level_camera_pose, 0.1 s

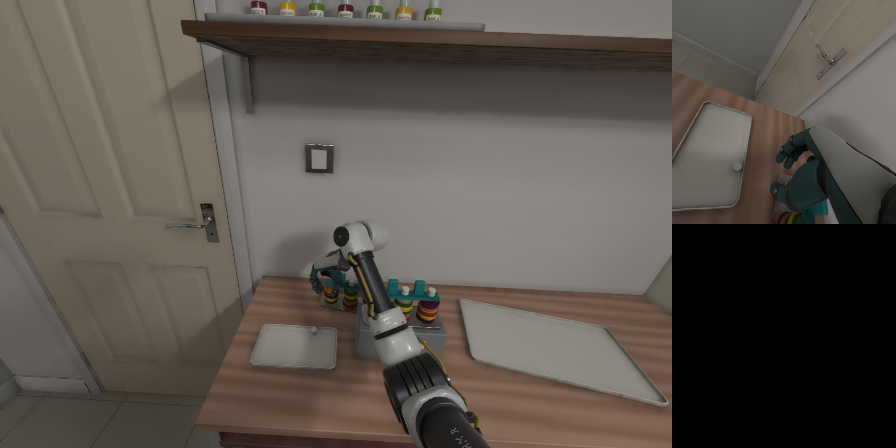R -8 494 579, 0 100 0, -89 0 45, 25, tips 15 27 124, 24 67 125, 6 67 126, -10 40 66, -22 39 60. Base. Camera 622, 2 44 90, 100 -4 0
R498624395500600500411500545025t500500500i500500500m500500500r500500500l500500500 B500500500

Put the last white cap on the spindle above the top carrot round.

R495627392500600500404500527025r500501499l501500500
